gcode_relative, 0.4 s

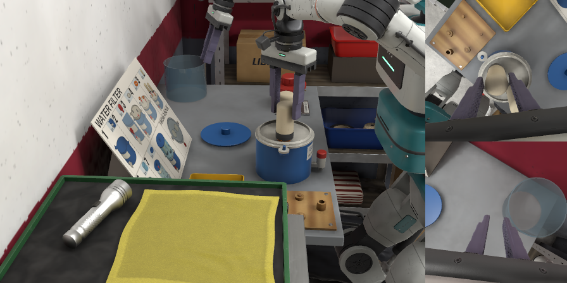R 605 -485 945, 32 10 -94, 30 -95 0, 28. L 391 13 977, 0 0 -100, 74 -67 0, 53. Base. Camera 539 1204 1535, 3 -88 -47, -100 -2 -3

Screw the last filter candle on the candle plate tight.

T2 G91 G1 X-0.1 Y-0.9 Z-0.1 A0.2 B0.0 C10.8 S38.1
